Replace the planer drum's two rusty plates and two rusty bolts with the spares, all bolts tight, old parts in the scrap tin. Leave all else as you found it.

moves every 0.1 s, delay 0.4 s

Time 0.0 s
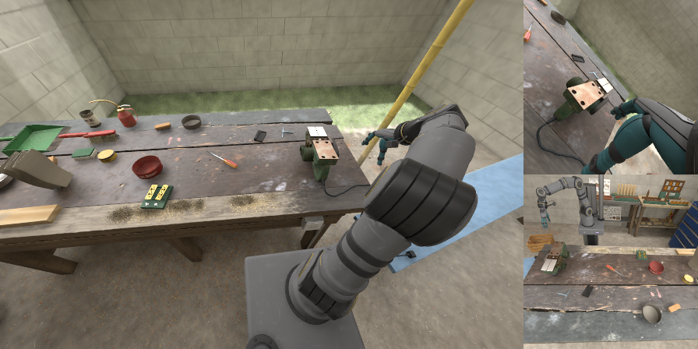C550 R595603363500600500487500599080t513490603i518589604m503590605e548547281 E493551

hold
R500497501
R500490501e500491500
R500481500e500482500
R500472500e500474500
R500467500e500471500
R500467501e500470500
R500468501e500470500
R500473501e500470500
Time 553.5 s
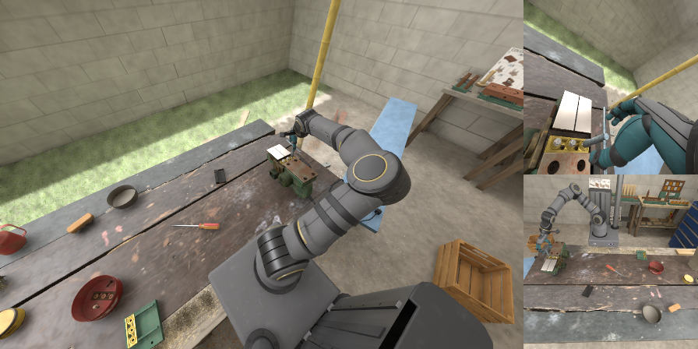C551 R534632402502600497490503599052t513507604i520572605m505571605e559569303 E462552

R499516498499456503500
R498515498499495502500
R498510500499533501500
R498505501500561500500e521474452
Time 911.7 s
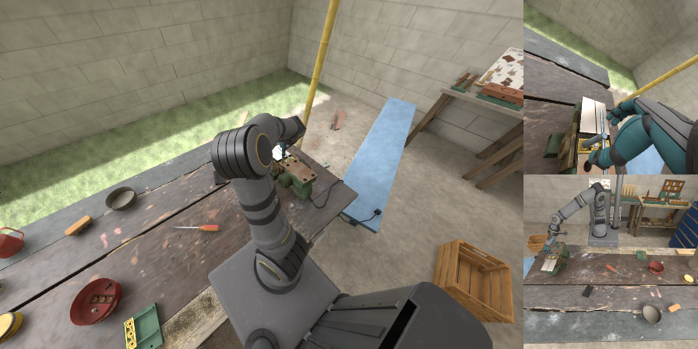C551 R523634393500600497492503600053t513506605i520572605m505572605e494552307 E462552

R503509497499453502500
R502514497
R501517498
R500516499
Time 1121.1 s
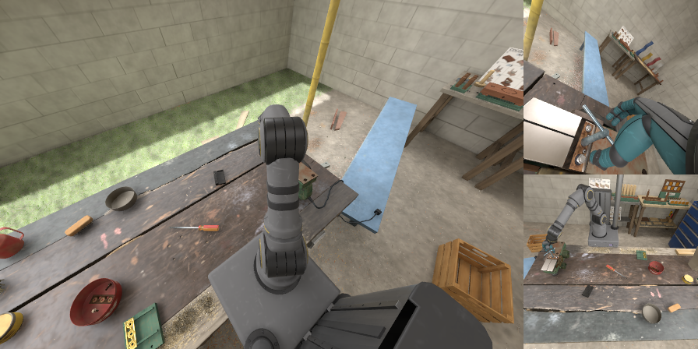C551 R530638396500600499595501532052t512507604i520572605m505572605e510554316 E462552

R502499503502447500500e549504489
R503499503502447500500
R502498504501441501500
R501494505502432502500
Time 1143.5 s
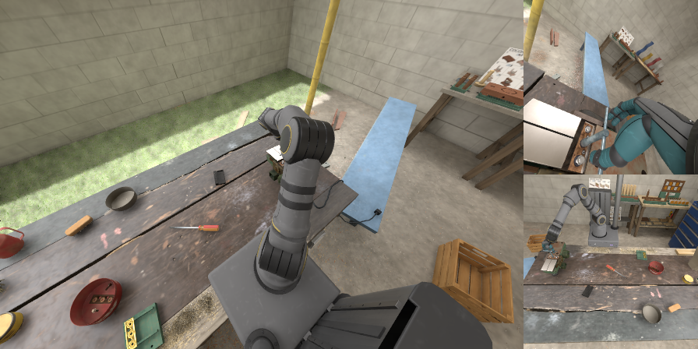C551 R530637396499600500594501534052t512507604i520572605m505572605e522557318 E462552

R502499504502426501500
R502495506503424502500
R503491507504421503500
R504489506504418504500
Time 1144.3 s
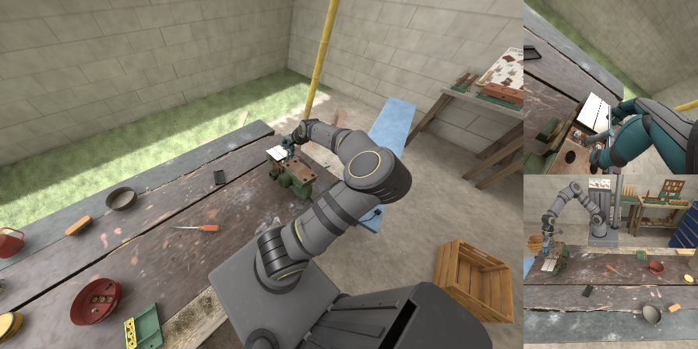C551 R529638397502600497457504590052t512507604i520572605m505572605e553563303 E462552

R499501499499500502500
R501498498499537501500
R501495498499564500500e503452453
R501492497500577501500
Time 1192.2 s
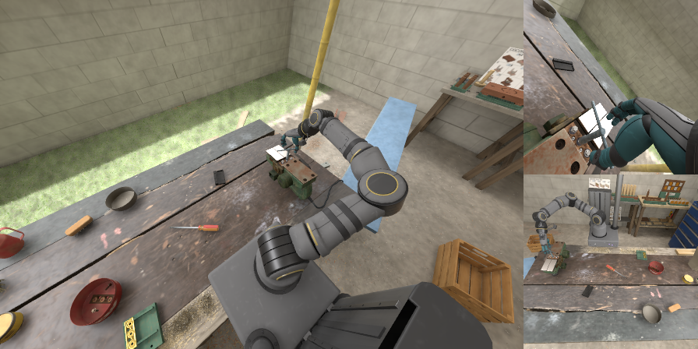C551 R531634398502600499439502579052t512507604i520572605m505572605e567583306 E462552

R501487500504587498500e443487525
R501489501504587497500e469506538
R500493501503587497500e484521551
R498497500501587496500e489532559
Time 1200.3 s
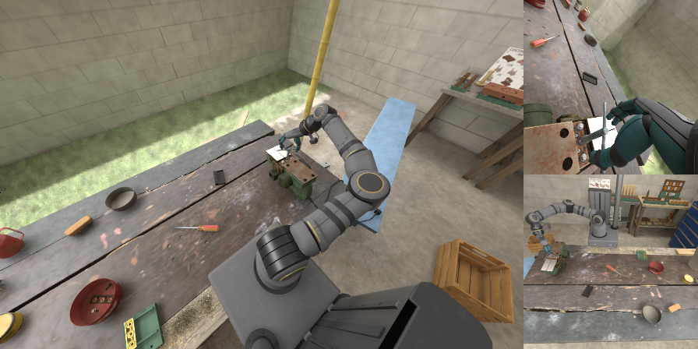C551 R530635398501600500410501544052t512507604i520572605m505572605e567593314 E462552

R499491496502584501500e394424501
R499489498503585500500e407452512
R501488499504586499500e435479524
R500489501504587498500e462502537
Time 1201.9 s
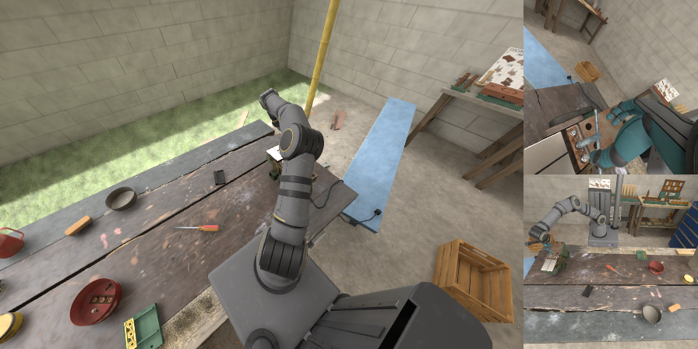C551 R530631396500600500581500442052t512507604i520572605m505572605e524571333 E462552

R502500499500422500500e514452449
R502499499500416500500
R501499499499414499500
R501500499499414499500e511466442
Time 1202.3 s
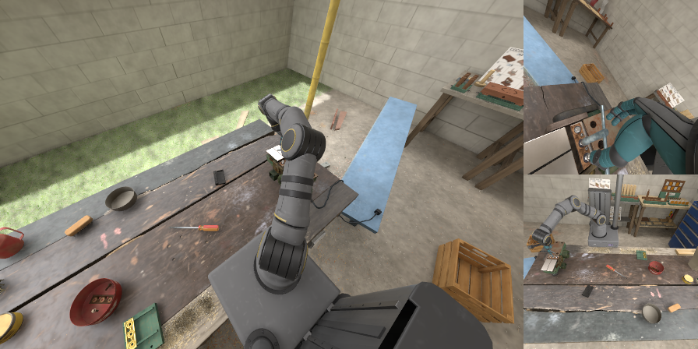C551 R530635396500600500590500457052t512507604i520572605m505572605e525572333 E462552

R500500499499414499500
R500501500500415500500e529490457
R500501501500416501500
R500500503501418501500
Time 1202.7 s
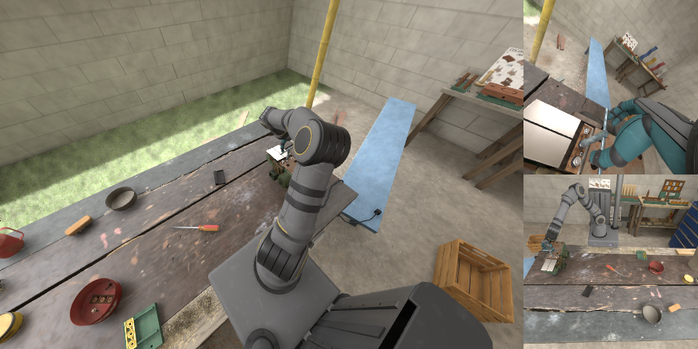C551 R530635397499600500592501540052t512507604i520572605m505572605e529558317 E462552

R502496505503419502500
R503493506504418502500
R504492506503417503500e577606514
R503495504502415503500
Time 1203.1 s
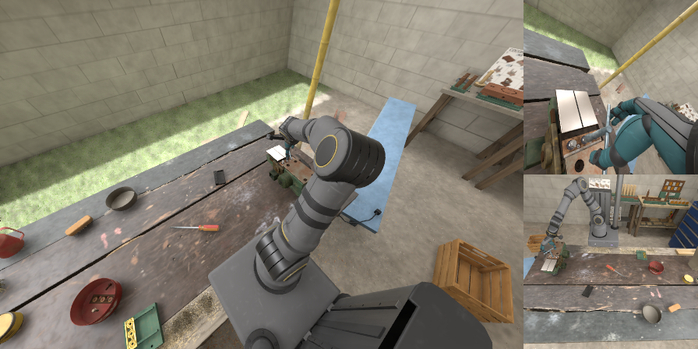C551 R530637396500600496526504596052t512507604i520572605m505572605e536553304 E462552

R500499503500414503500
R499502501500427504500
R497503499499450504500
hold
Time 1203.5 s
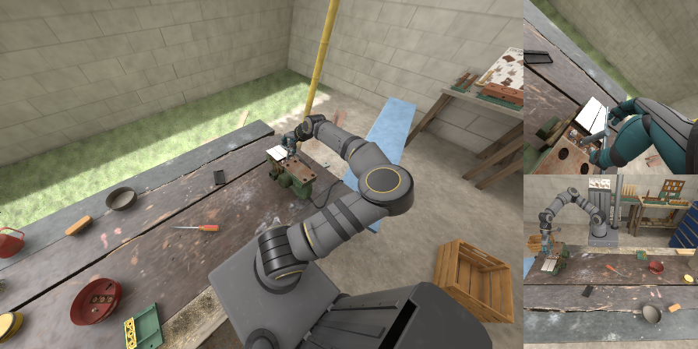C551 R530635398503600499445503583052t512507604i520572605m505572605e563574302 E462552

hold
hold
hold
hold
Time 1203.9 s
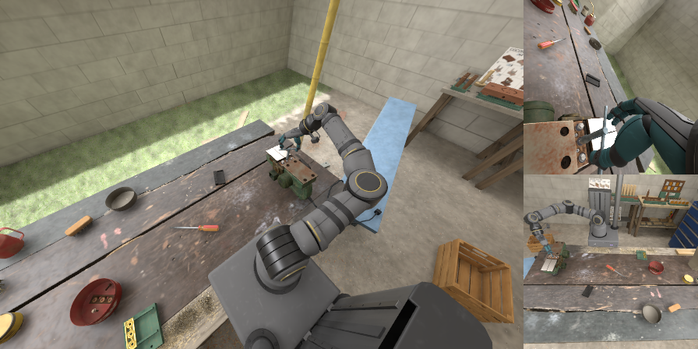C551 R530635398501600501404500527052t512507604i520572605m505572605e566594315 E462552

hold
R500498501500525499500e510490479
R501497500500550499500
R502493499500572499500e511452446
R501491497501580500500
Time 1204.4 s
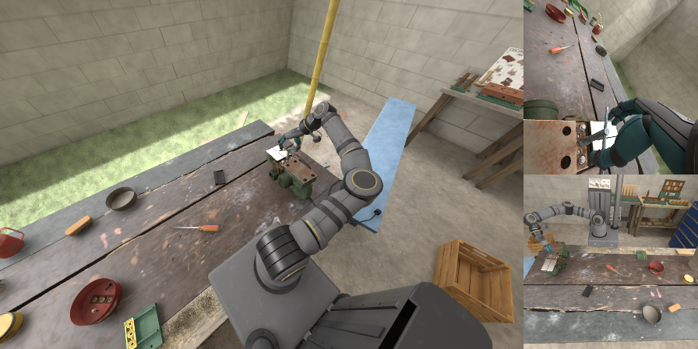C551 R530635398500600500402500522052t512507604i520572605m505572605e565596318 E462552

R500491497501583501500
R498492497502582501500
R498493496501583501500
R499491497502584500500e395428503
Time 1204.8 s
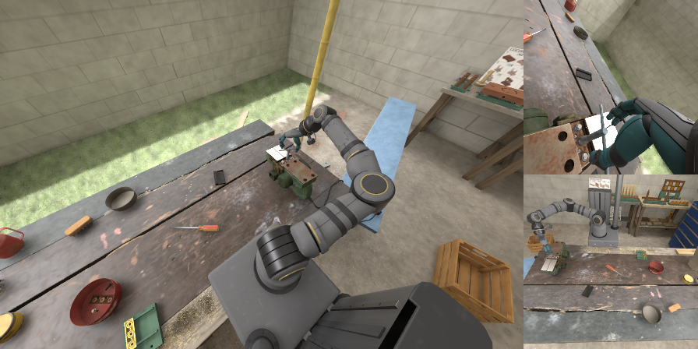C551 R530634398502600499417502556052t512507604i520572605m505572605e568590310 E462552

R500489498503585500500e412458514
R501488499504586498500e441485526
R501490500504587498500e466505539
R499493501503587497500e481520552
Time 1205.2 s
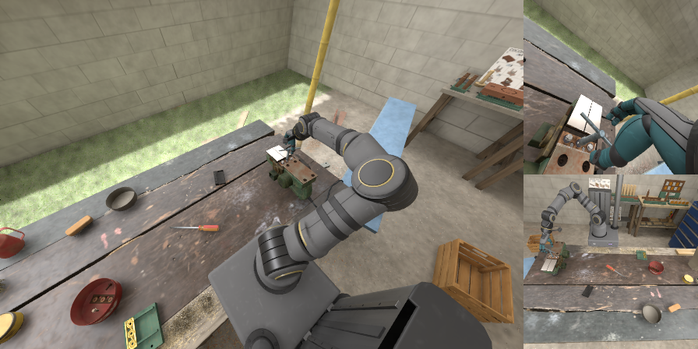C551 R530633397501600497488503599052t512507604i520572605m505572605e553562300 E462552

R498497500501587497500e487532561
R496499500500587497500
R496501499499587498500
R495502499498584498500
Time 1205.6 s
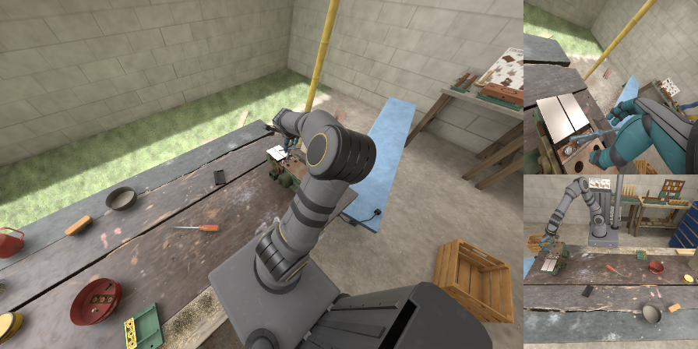C551 R530630396498600498569503572052t512507604i520572605m505572605e531552306 E462552

R495505498497564498500
R496510498
R497514498
R499517499499504499500
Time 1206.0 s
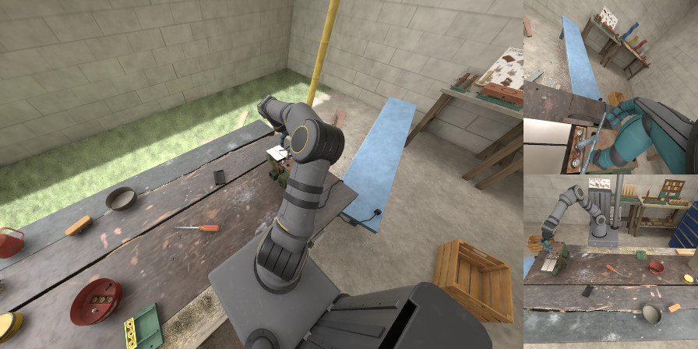C551 R530629397498600502600502491052t512507604i520572605m505572605e527562323 E462552

R500514500500484500500
R501509500500463500500
R502503499500446500500
R501501498500436500500
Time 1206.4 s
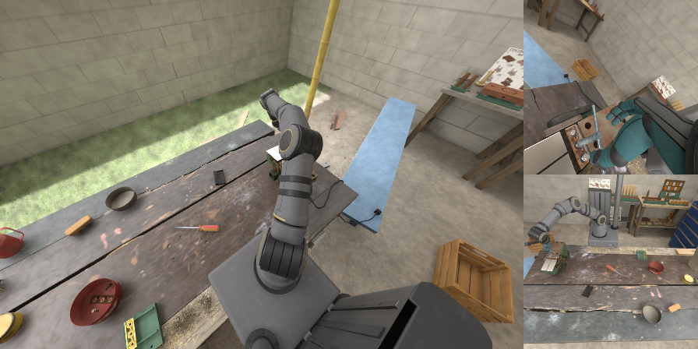C551 R529632396500600500580500440052t512507604i520572605m505572605e523573334 E462552

R501500499500433500500e510459453
R501499499500431500500
R501499500500431500500
R501499500500433500500
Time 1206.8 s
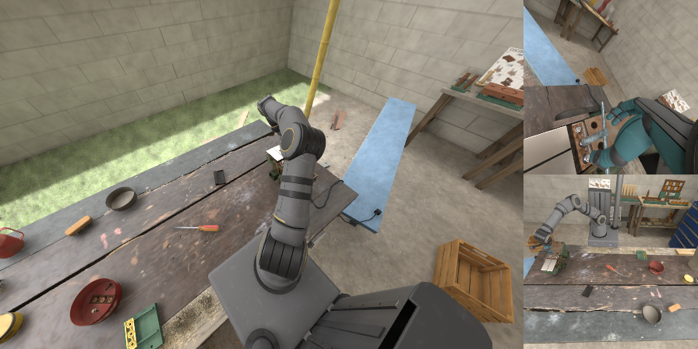C551 R530635396500600500593500463052t512507604i520572605m505572605e524568330 E462552

R500500500500449499500
hold
R500499500500486500500
hold
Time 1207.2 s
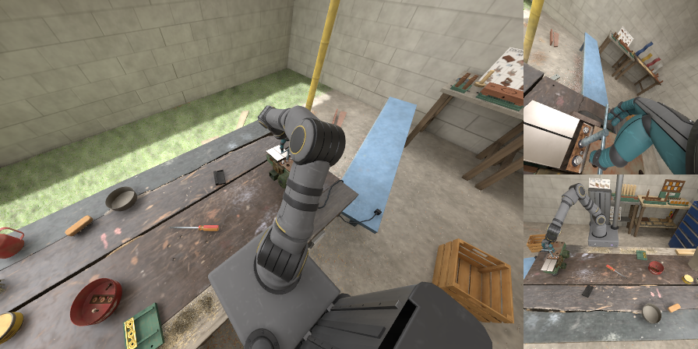C551 R530635396500600500595500532052t512507604i520572605m505572605e527557316 E462552

hold
hold
R499500501
R499500501500503500500t500504500i500497500m500498500
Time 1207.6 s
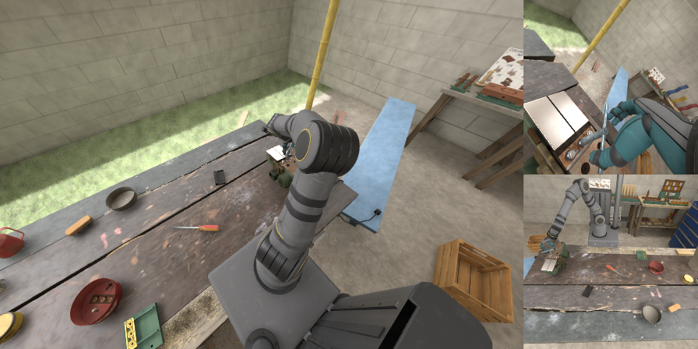C551 R530635396501600500572500569052t512507604i520572605m505572605e527552308 E462552

R499500500500520500500t500509500i500491500m500492500e502507513
R499500500500542500500t500513500i500487500m500488500
R498500500500560500500t500512500i500488500m500488500
R497500500500570499500t500502500i499499500m500499500
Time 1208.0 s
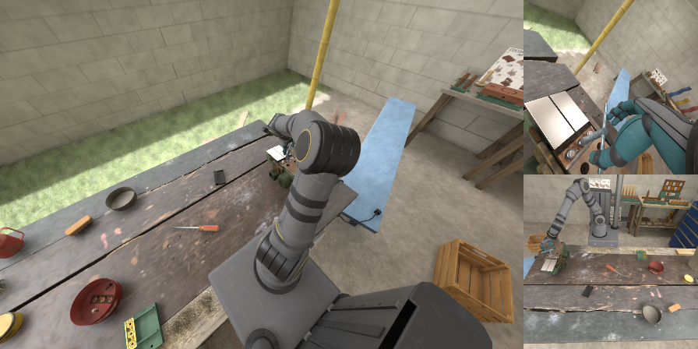C551 R530635396500600500571500570052t512507604i520572605m505572605e528552308 E462552

R497501499500574499500t501505499i499498500m500498499e491539553
R496501499499574499500t500501500i500497500m500496500
R497501499499556499500t500503500m500495500
R497501499499535499500t500498500i500501500m500501500
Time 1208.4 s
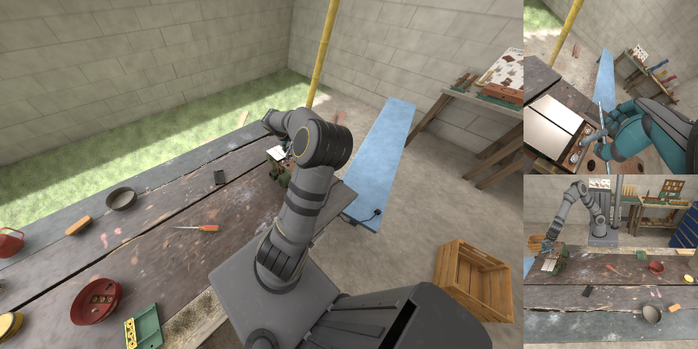C551 R530635396499600500593501537028t513519604i520560605m505560605e528555314 E462552

Rt500504500i500499500m500499500
R499500499t500500501
Rt500501500i500499500m500498500
Rt500505499i499496499m500496499
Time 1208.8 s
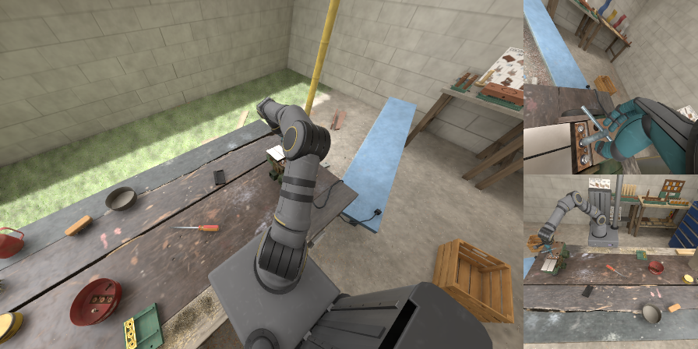C551 R530635396499600500595501468024t513521604i520557605m505558605e525566328 E462552

Rt500501500i500499500m500499500
hold
hold
hold
R500509502499497500500
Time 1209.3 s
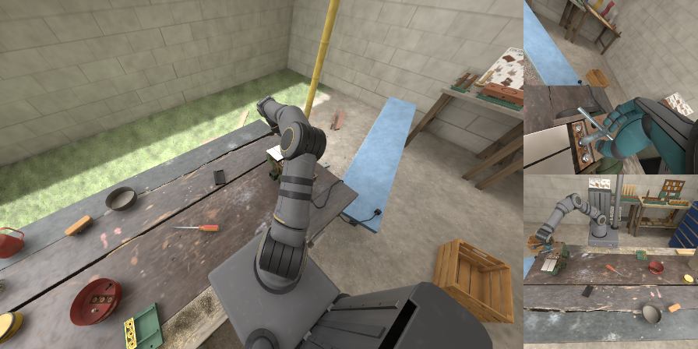C551 R529635396500600500591500460020t513523604i520556605m505556605e524569331 E462552

R501519504499494500500
R501528504
R501530502499496500500
R500523501
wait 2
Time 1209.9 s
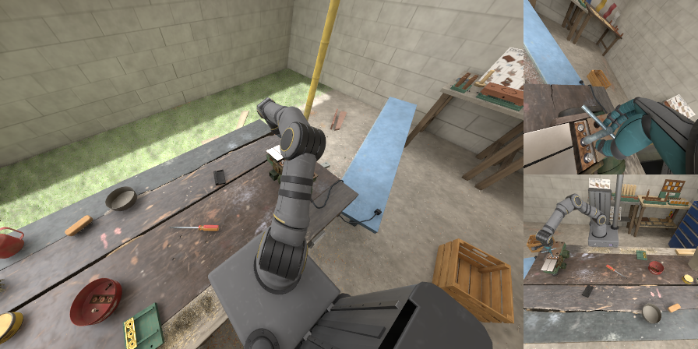C551 R530638397500600499593500463021t513522605i520556605m505556605e524569331 E462552

Rt500503500i500498500m500498500
Rt500505500i500496500m500495500
Rt500505500i500496500
Rt500505500i500496500m500495500
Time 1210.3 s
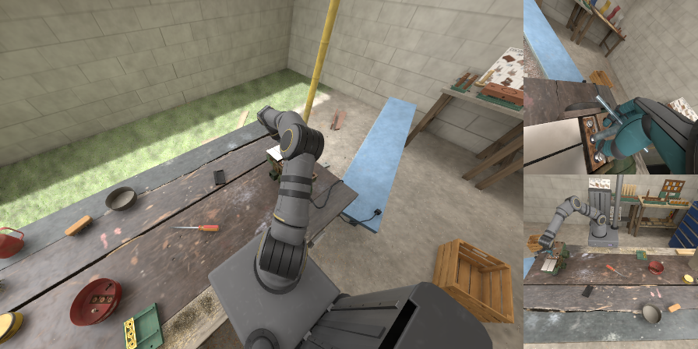C551 R530645397500600498594500465021t513522605i520556605m505556605e524572333 E462552

Rt500505500i500496500m500495500
Rt500505500i500496500m500495500
Rt500505500i500495500m500495500
Rt500500499i500495500m500495500
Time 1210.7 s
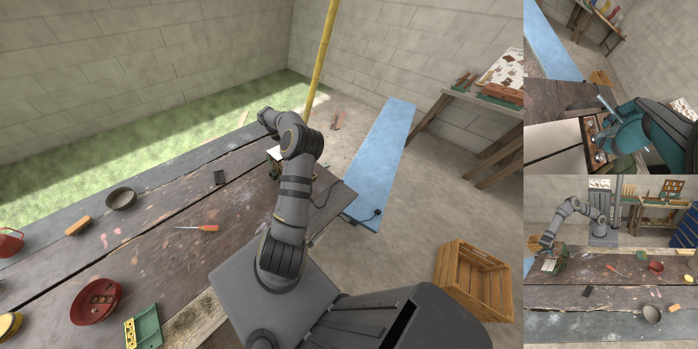C551 R530645397500600499594500465013t513527605i520553605m505552605e524572333 E462552

Ri500495500m500500499
Rt500505499i499499500m500498499
Rt501511497i499499499m500497498
Rt501514496i499498498m500496498
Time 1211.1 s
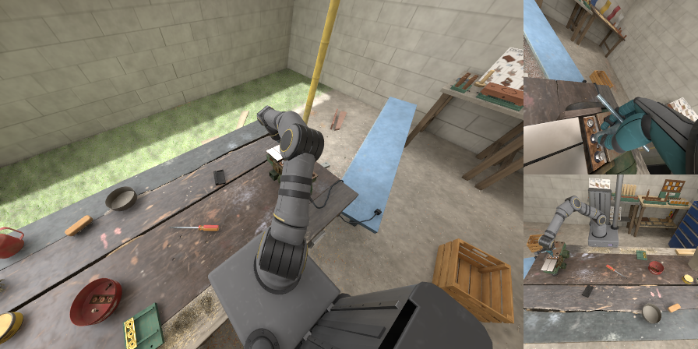C551 R530645397500600499594500465005t513530605i520548605m505548606e524572333 E462552

Rt501510497
hold
hold
R503494501500498501500m499495498
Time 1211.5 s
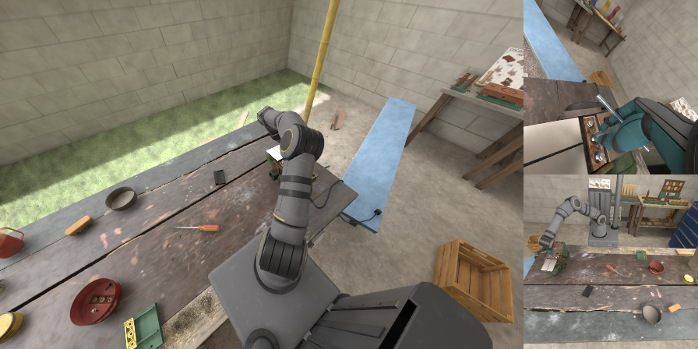C551 R530645397500600499594500465004t513531605i520548606m506547605e524572333 E462552

R506488503499494504500i499496498
R512488506496486509500e514495493
R517491509494479514500i499495498e520498493
R521497511492474517500t500509497i499495499
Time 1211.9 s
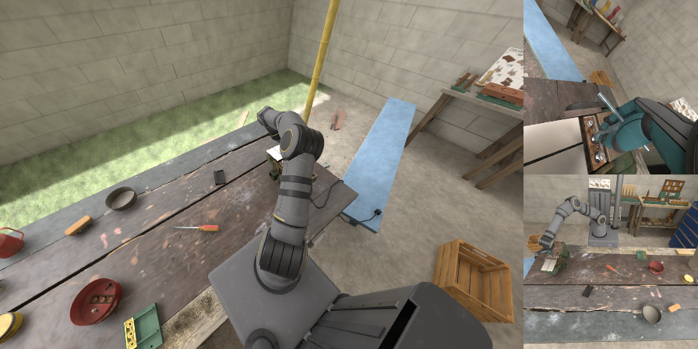C551 R530645397500600499594500465003t513531604i520548605m506547605e524572333 E462552

R522500511492473518500t500510497
R519501510493476516500t500511497m500495498
R515500508495481513500i498494498
R510500505497487508500
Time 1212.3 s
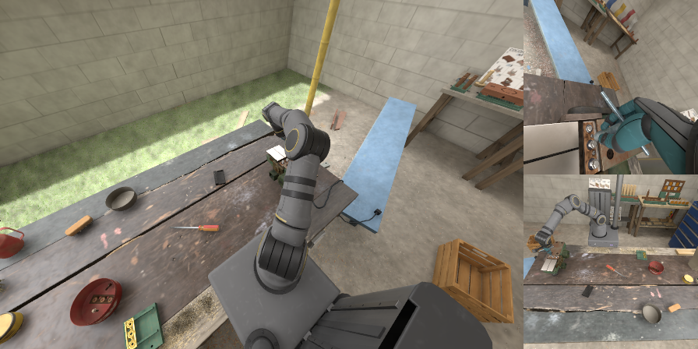C551 R533642399491599494597507478003t513532604i520548605m505547605e527571332 E462552

Rm500494497
hold
hold
hold
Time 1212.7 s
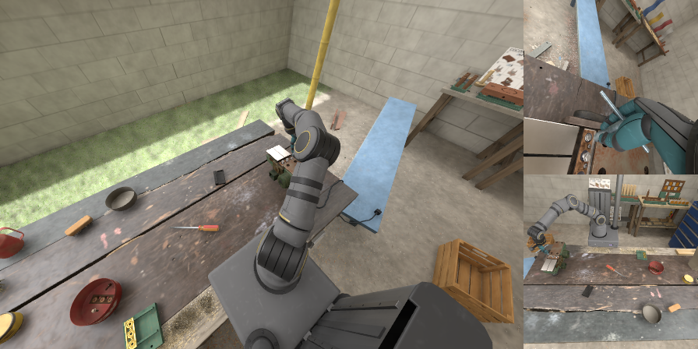C551 R538642401478596483597523501002t513532605i520548605m505547606e533573331 E462552

hold
hold
hold
hold
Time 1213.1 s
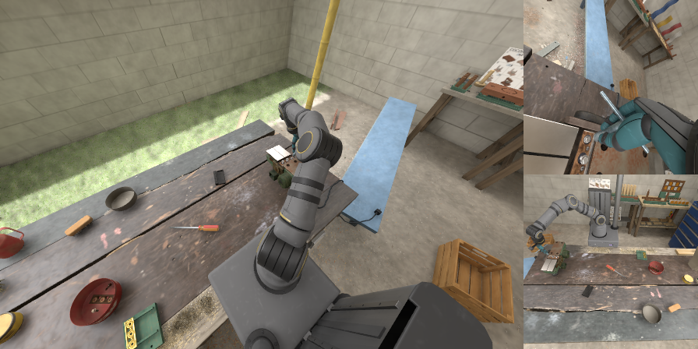C551 R539643401477595481597525505003t513532605i520548605m505547605e534573331 E462552

R498501501501497500500
R497503502501494499500
R496504502502492499500
R495505502503491499500
R496507501502492499500
R497509501
R498509501501497500500
R499508501
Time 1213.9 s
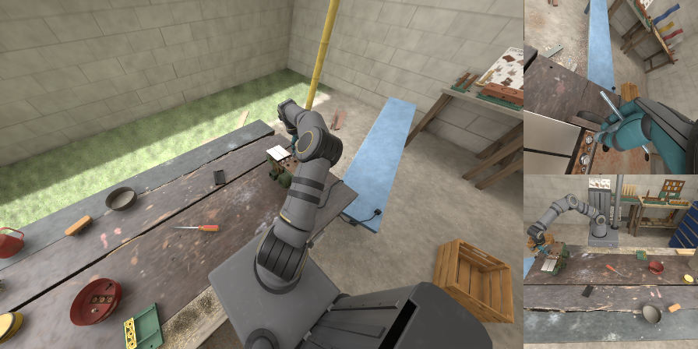C551 R538644402478596481596524511003t513532605i520548605m505547605e534573330 E462552

R498505500
R497502498
R496501497
R495500497501500499500
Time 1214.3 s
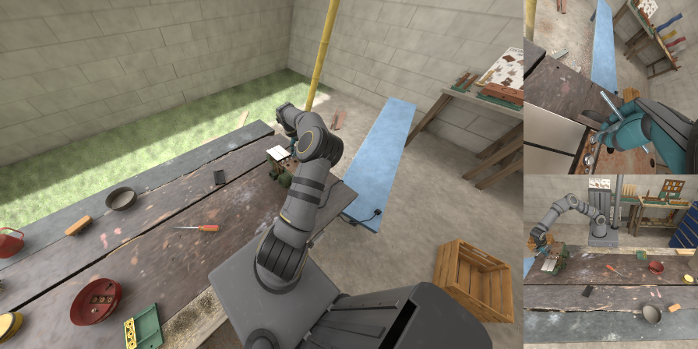C551 R537646402480596481596523517003t513532605i520548605m505547605e534572330 E462552

R494500497504500493500
R493499496508500487500e491488494
R491500495512499482500
R491500495514499479500
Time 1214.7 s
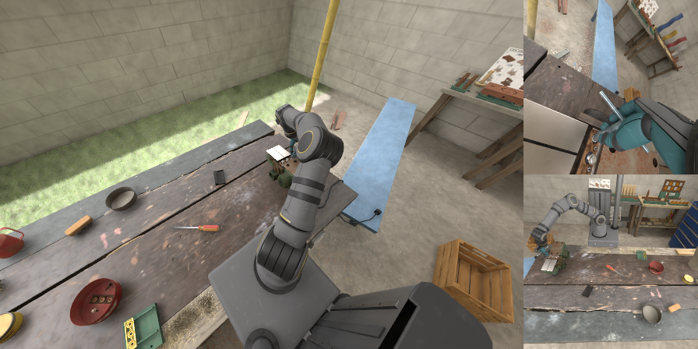C551 R537647402480596481596524517003t513532605i520548605m505547605e534572330 E462552

R492501495514499480500t499510496
R493501497512499482500
hold
R499500500503500495500
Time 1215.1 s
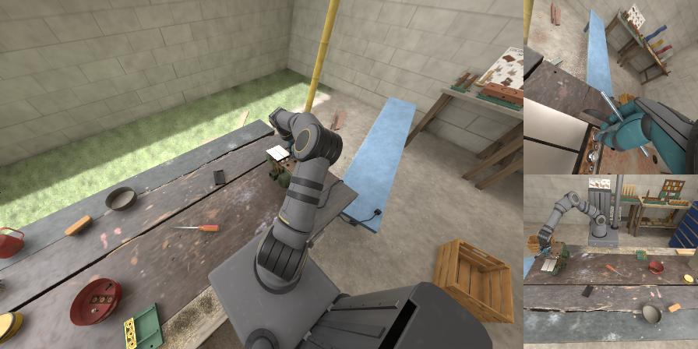C551 R535647401492599489598510519003t513532605i520548605m505547605e532569328 E462552

hold
R501500501
R500500501499500501500
hold
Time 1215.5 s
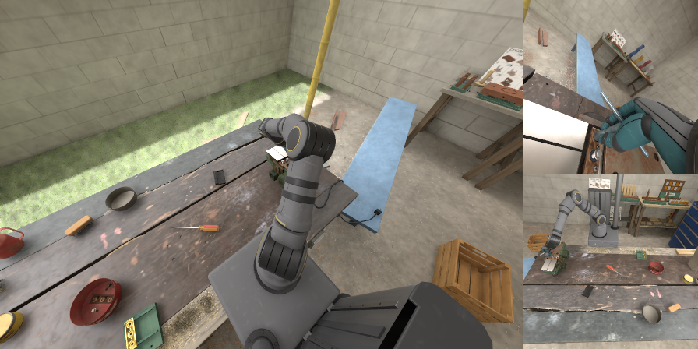C551 R534648400509600501598491520003t513532605i520548605m505547605e527565327 E462552

hold
hold
R500500500t499507497i499495498m500496498
Rt500503499i500498499m500499499
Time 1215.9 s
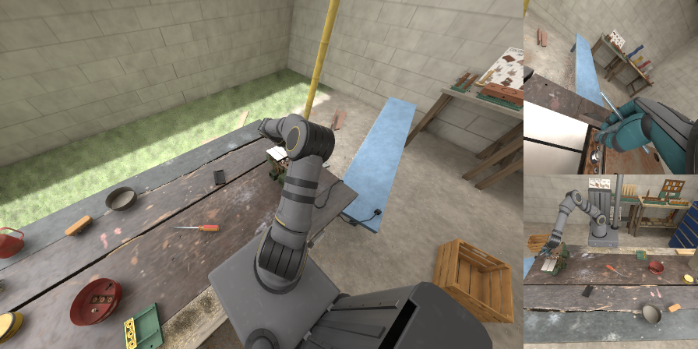C551 R535648400509600501598491519003t513532604i520548605m505547605e527565327 E462552

Rt500499500i500501500m500501500
Rt500499500i500502500m500502500
Rt500498500i500502500m500502500
Rt500498500i500502500m500503500
Rt500494500i500506500m500506500
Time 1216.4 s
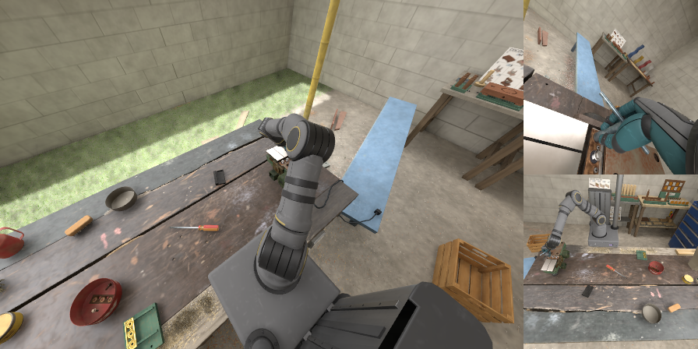C551 R535648400509600501598491520003t513531604i520548605m505547605e527566327 E462552

Rt500490500i500510500m500510500
Ri500508500m500508500
Ri500504500
hold
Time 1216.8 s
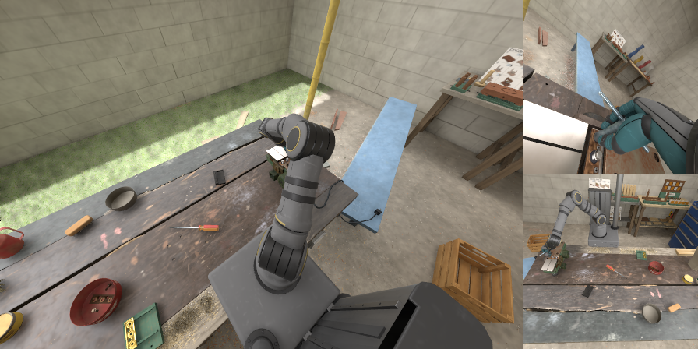C551 R535648400509600501598491520008t513529605i520550605m505549605e527565327 E462552

hold
R500498500t500498500i500501500m500502500
R501488499500500502500t500493500i500507500m500507500
R502478498500500505500t500488500i500512500m500512500
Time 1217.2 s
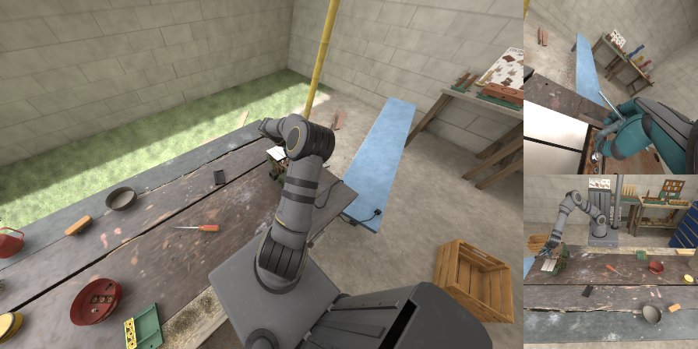C551 R535648400509600501598491520026t513520605i520559605m505558605e527565327 E462552

R503471498500500507500t500488500i500512500m500511500
R503470498499500508500t500492500
R501478499
hold
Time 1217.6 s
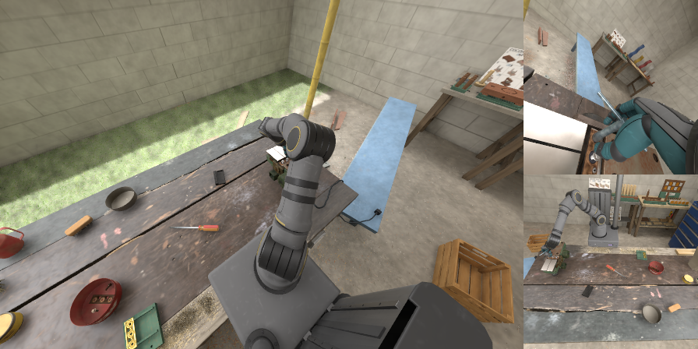C551 R535646400508600501598492520033t513517605i520562605m505562605e527565327 E462552

R500494500
hold
hold
hold
